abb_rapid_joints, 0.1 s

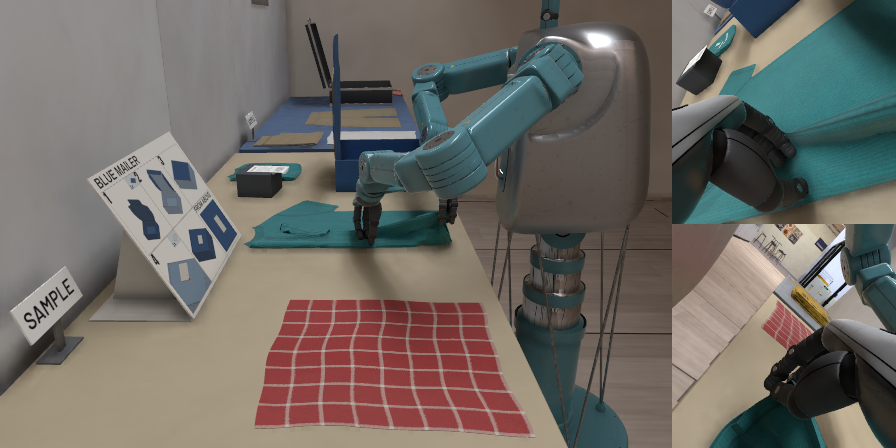R joints 87 5 -114 109 52 -16 23, 252 166 75, -9 31 -95, -20 93 32, 0, tips 16 49 121, 25 51 124, 4 54 124. L joints 57 58 -77 114 61 -42 2, 432 181 18, -1 0 -100, -58 81 1, 25, tips 15 -27 124, 21 -66 125, 4 -67 125. Torso joints 295. Base. Camera 103 1397 503, 30 -89 -34, -95 -31 -2
T_ROB_R: MoveAbsJ [87.2,5.4,-113.9,109.1,52.3,-15.8,22.5], vmax, fine, tool0;
T_ROB_R: g_MoveTo 0.0;
T_ROB_R: Set_thumb [16.1,48.7,120.6];
T_ROB_R: Set_index [24.7,51.3,124.4];
T_ROB_R: Set_middle [3.6,53.8,124.1];
T_ROB_L: MoveAbsJ [57.2,58.3,-76.5,113.8,61.2,-42.3,2.0], vmax, fine, tool0;
T_ROB_L: g_MoveTo 24.7;
T_ROB_L: Set_thumb [14.9,-26.9,123.8];
T_ROB_L: Set_index [21.3,-66.4,125.1];
T_ROB_L: Set_middle [4.3,-66.7,125.0];
Set_torso [295.2];
Set_base [0.0,0.0,0.0];

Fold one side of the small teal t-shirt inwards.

T_ROB_R: MoveAbsJ [84.8,7.9,-114.0,109.1,50.6,-12.5,20.9], vmax, fine, tool0;
T_ROB_R: Set_thumb [18.5,65.9,111.4];
T_ROB_R: Set_index [19.4,36.2,116.7];
T_ROB_R: Set_middle [4.5,46.3,120.5];
T_ROB_L: MoveAbsJ [57.2,58.3,-76.5,113.6,61.1,-42.3,2.0], vmax, fine, tool0;
T_ROB_L: g_MoveTo 24.8;
T_ROB_L: Set_thumb [15.1,-27.0,123.8];
T_ROB_L: Set_index [21.3,-66.8,125.4];
T_ROB_L: Set_middle [4.3,-66.5,125.0];
